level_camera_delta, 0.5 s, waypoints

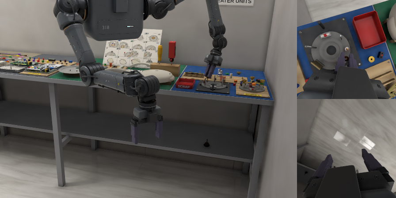R 4 534 1059, 0 100 0, -86 0 -50, 94. L 368 471 1771, -33 89 -32, -71 -1 70, 15. Base. Camera 531, 1 34 94, 100 -2 0

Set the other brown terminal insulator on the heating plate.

R500500500 L500506500500500500493 B500500500
